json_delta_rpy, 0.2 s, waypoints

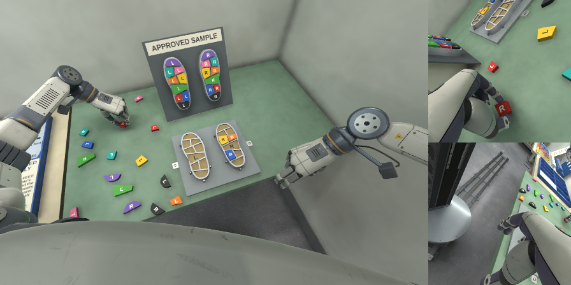R 365 -188 106, 0 1 -100, -49 87 1, 86, tips 15 -4 124, 24 98 126, 6 98 126, -10 40 66, -22 39 60. L 522 455 30, 0 1 -100, -15 99 1, 11, tips 15 -28 124, 15 -65 125, 7 -44 70, -10 -41 62, -21 -40 56. Base. Head 10 57. Camera 119 12 625, 53 9 -84, 17 -99 0

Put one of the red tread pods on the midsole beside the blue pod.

{"right": {"position": {"x": -0.2, "y": 0.0, "z": 0.1}, "thumb": {"thumb_x": 0.0, "thumb_y": -0.5, "thumb_z": 0.0}, "index": {"index_x": 0.0, "index_y": 0.2, "index_z": 0.0}, "middle": {"middle_x": 0.0, "middle_y": 0.7, "middle_z": -0.1}, "ring": {"ring_x": 0.0, "ring_y": 0.1, "ring_z": 0.1}, "little": {"little_x": 0.2, "little_y": 0.4, "little_z": -0.3}}, "left": {"position": {"x": -1.3, "y": -10.4, "z": 26.0}, "rotation": {"roll": 0.0, "pitch": 0.0, "yaw": 5.5}, "grip": 0.00, "thumb": {"thumb_x": 0.8, "thumb_y": -10.4, "thumb_z": -2.8}, "index": {"index_x": 1.2, "index_y": 10.3, "index_z": -3.1}, "middle": {"middle_x": 0.0, "middle_y": 0.0, "middle_z": -3.0}, "ring": {"ring_x": 0.0, "ring_y": 0.0, "ring_z": -3.0}, "little": {"little_x": 0.0, "little_y": 0.0, "little_z": -2.0}}, "base": {"forward": 0.2, "left": -0.2, "turn_left": 0.0}}
